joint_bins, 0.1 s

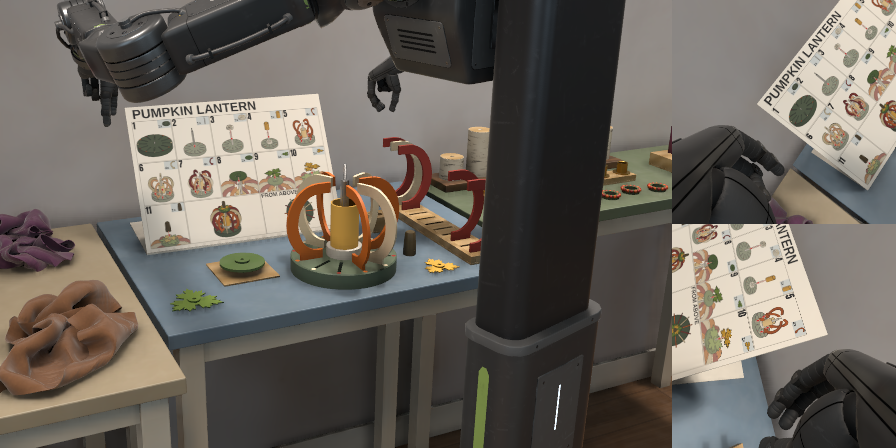R joints 40 62 -61 120 32 -64 37, 482 -245 1063, 5 -21 -98, 94 34 -3, 13, tips 13 26 105, 20 52 105, 6 52 105, -8 34 56, -18 33 50. L joints 44 57 -41 85 79 -60 -21, 574 334 1111, 0 0 -100, -82 57 0, 45, tips 13 0 104, 13 -79 105, 6 -37 62, -8 -34 55, -18 -32 50. Torso joints 931. Base. Camera -823 1020 1472, 71 -61 -35, -65 -76 1

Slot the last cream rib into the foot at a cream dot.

126 127 128 122 122 124 138 43 128 128 128 128 128 128 128 128 128 128 128 128 128 128 128 128 128 128 128 128 128 128 144 128 128 128 128 128 128 128 128 128 128 128 128 128 128 128 128 128 128 128
